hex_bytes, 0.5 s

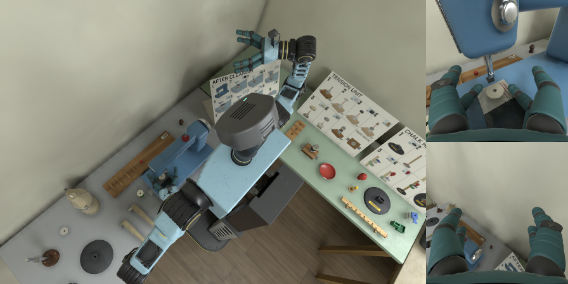R 168 670 626, -95 28 12, 9 -10 99, 112, tips 19 -66 131, 19 66 131, -19 66 131, -19 -66 131. L -104 1202 320, -34 20 92, 94 11 33, 112, tips 19 66 131, 19 -66 131, -19 -34 131, -19 28 131. Base. Camera 1290, 11 92 38, 99 -12 0

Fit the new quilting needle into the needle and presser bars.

8008008008008008000008008008008008008008008008008008008007A37DF8077CC8AC6F1000800800800800800800800800800800800800800800800
